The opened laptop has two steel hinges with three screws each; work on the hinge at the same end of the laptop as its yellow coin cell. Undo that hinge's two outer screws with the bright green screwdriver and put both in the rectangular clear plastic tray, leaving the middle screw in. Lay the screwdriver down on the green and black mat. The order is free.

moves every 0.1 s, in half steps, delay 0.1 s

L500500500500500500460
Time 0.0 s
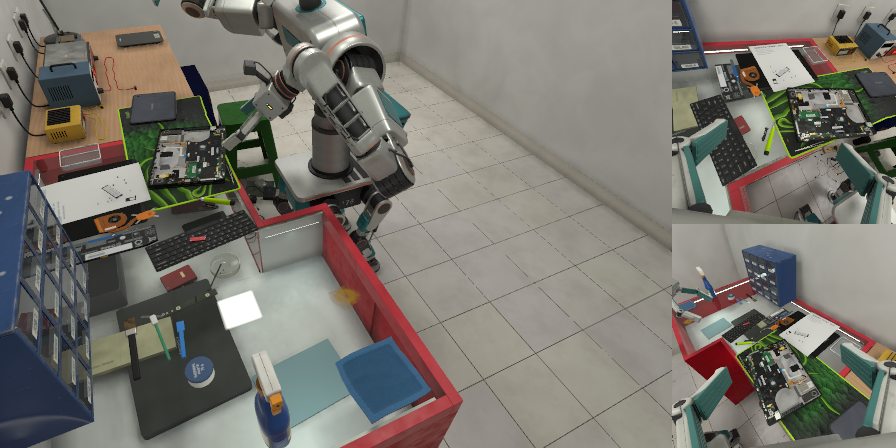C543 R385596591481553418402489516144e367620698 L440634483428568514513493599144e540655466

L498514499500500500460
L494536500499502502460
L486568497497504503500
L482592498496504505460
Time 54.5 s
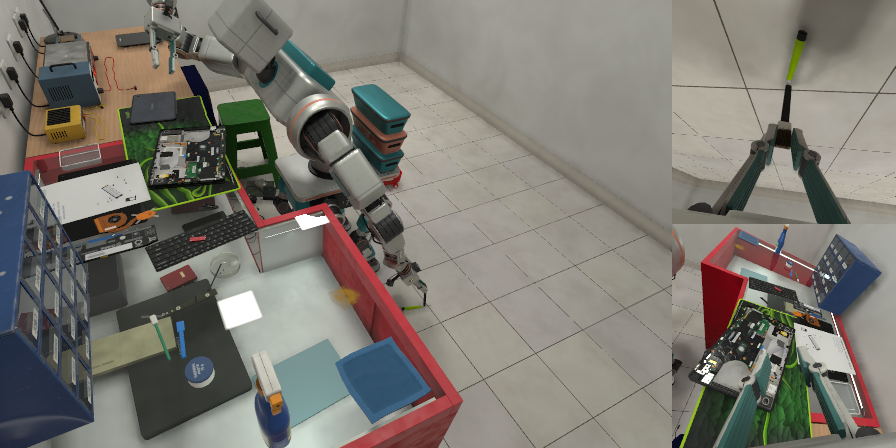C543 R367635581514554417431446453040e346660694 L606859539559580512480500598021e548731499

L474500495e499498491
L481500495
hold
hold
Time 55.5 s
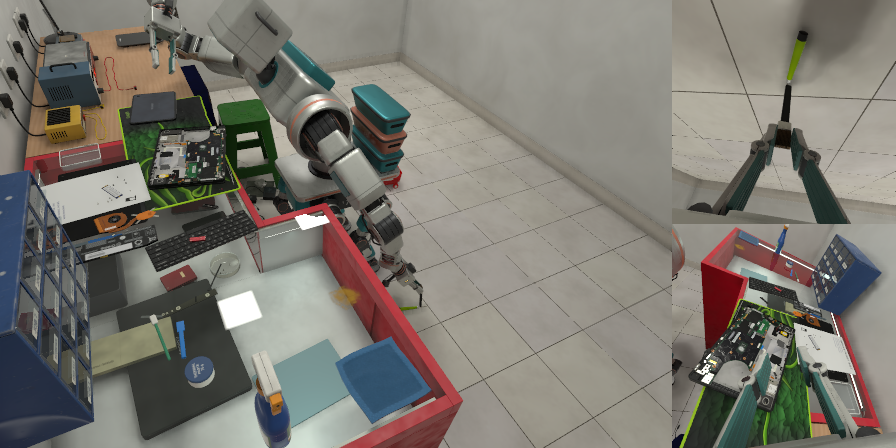C543 R367635581514554417431446453040e346660694 L601858538559580512480500598021e547730497

L474502497
L474500495
L474500497
L474500495
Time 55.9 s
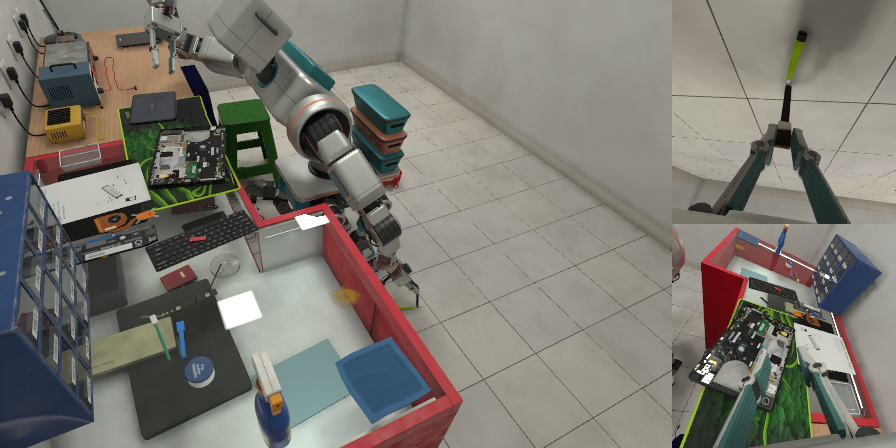C543 R367635581514554417431446453040e346660694 L597859538559580512481500598021e546731496

L474500495
L474500495
L474500497
L476502496
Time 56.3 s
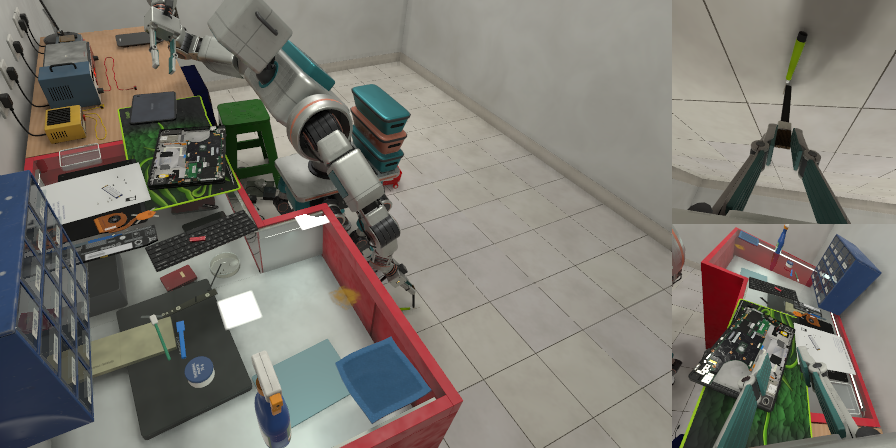C543 R367635581514554417431446453040e346660694 L592859537559580512481500598021e544731494

L474502497
L474502497
L474500497
L476500496
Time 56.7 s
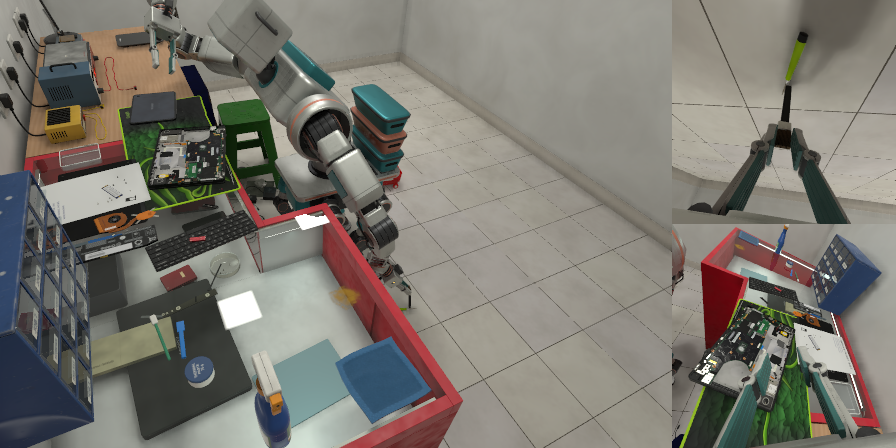C543 R367635581514554417431446453040e346660694 L588859536559580512481500598021e543731493

L478500496
L484500496
hold
hold
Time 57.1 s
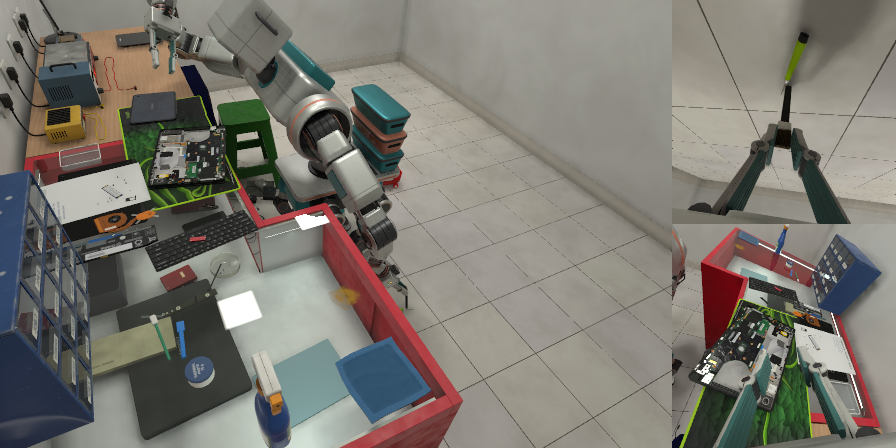C543 R367635581514554417431446453040e346660694 L584859536559580512481500598021e542731492

L500500500
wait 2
L504492501
L506486500500502500500
L510486497500508500500
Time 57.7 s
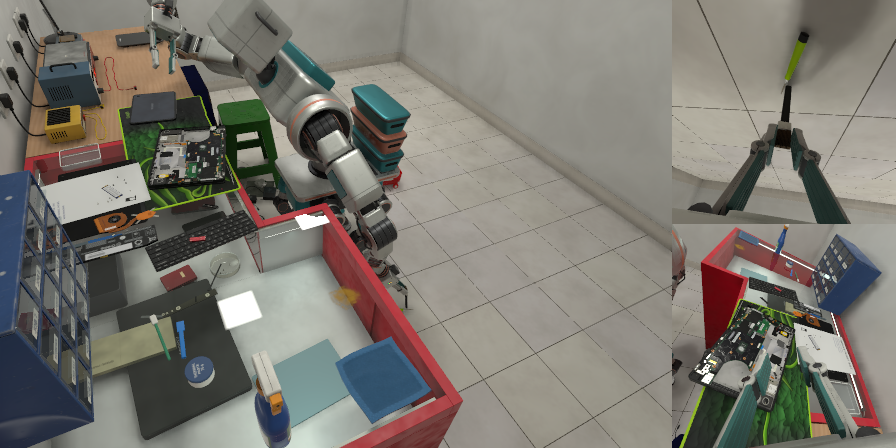C543 R367635581514554417431446453040e346660694 L584858536559580512481500598021e542731492

L508494495500514500500
L506500496500516500500
L503506497500514500500
L499508497
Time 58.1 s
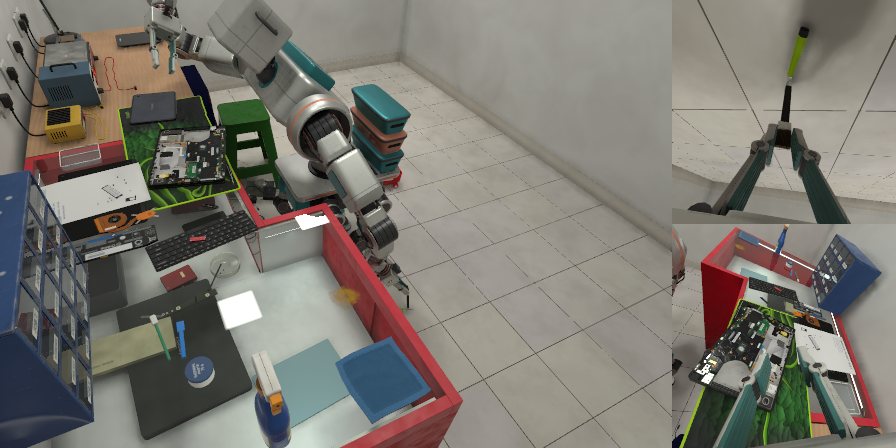C543 R367635581514554417431446453040e346660694 L586857535560580507488500599021e542730491

L494508498
L484506498
L477504500
L473502499
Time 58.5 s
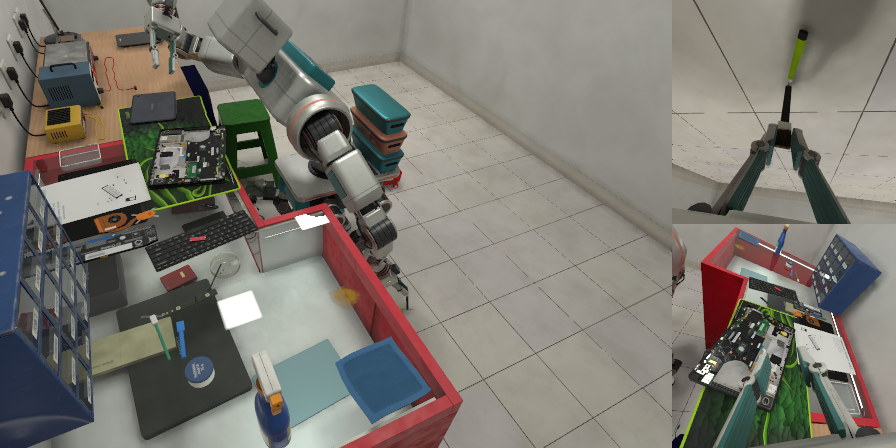C543 R367635581514554417431446453040e346660694 L584858535560580506491500600021e542731492

L471500498
L471500498
L471500498
L471502498
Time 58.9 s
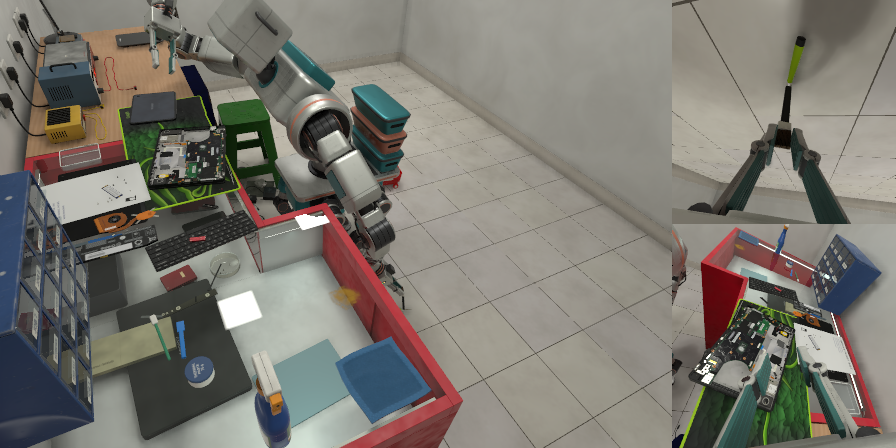C543 R367635581514554417431446453040e346660694 L580858535561579506491500600021e540732492

L471502498
L471502498
L471502498
L471502498
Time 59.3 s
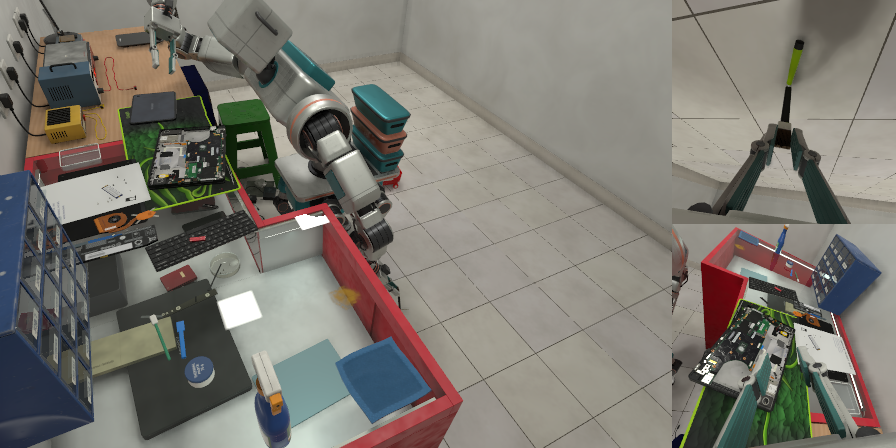C543 R367635581514554417431446453040e346660694 L575858534561579506491500600021e539732491

L471502498
L471502498
L471502498
L471502498
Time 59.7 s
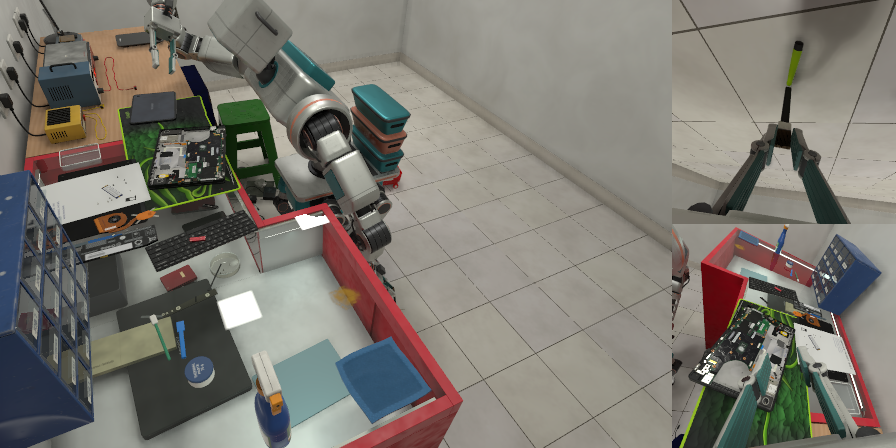C543 R367635581514554417431446453040e346660694 L570858534561579506491500600021e537733490

L473502499
hold
hold
hold
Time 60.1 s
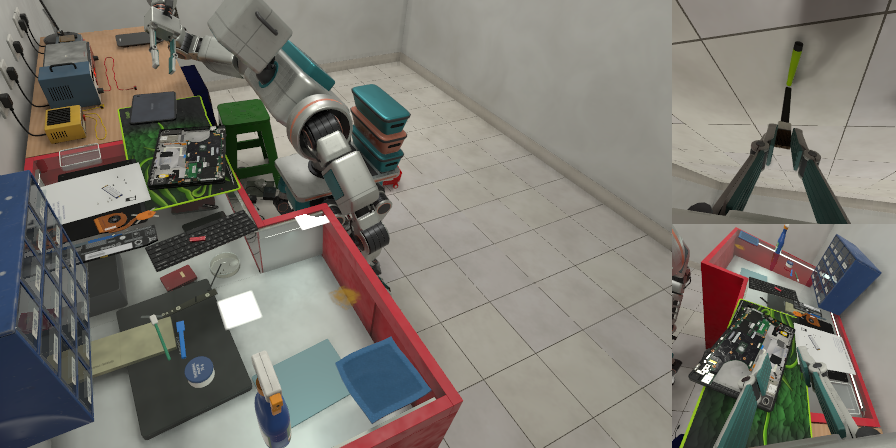C543 R367635581514554417431446453040e346660694 L566858534561579506491500600021e535733489

hold
hold
R502498501 L496500499
R502490501e503492503 L492496497499500504500e504492501
R504478501499500502500e507480505 L489488496e504484499
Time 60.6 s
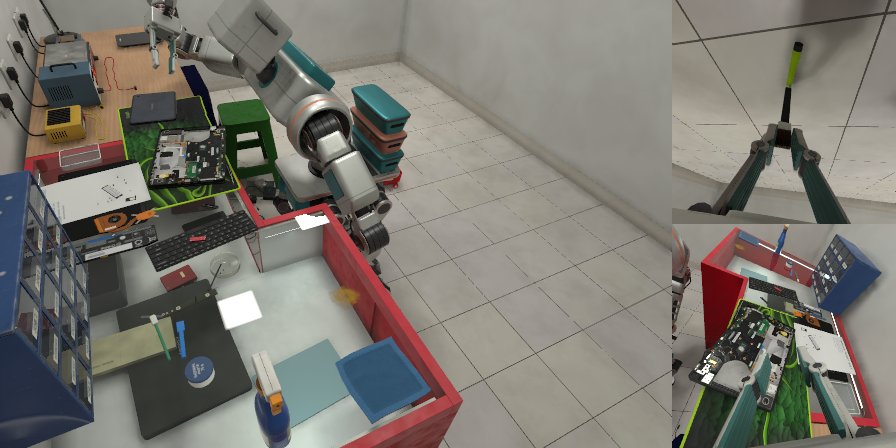C543 R367635581514554417431446453040e346660694 L565858534560579506491500600021e536733489

R506464502e512466507 L491478495e504474501
R505454504499500502500e517454511 L491468495499500502500e502464501
R505444504499500502500e523442513 L491458495499500502500e503454499
R506436502e526434511 L491448495e503446497
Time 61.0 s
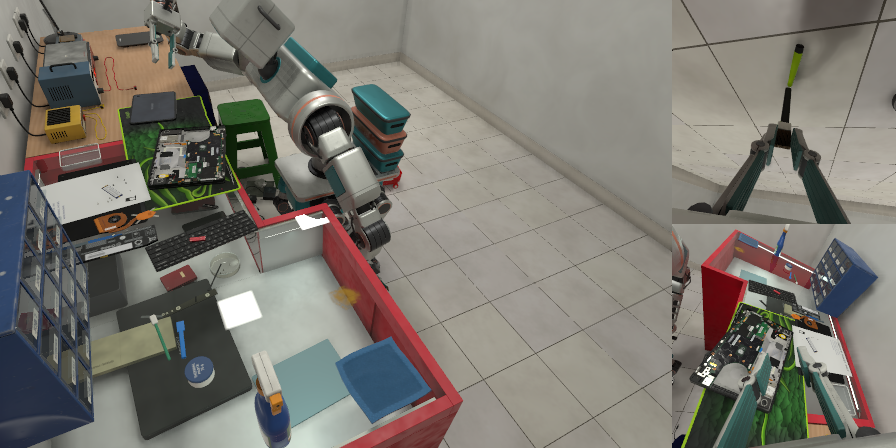C543 R367630582514554417431445453040e348655694 L563855533559581505491501600021e536729489

R506430502499500502500e528428510 L493438495e506440494
R504432501499500502500e529430508 L496436499500500500500e508440496
R504434501e530432511 L496440499e509442499
R502440501e530436511 L498444499500500500500e508446503
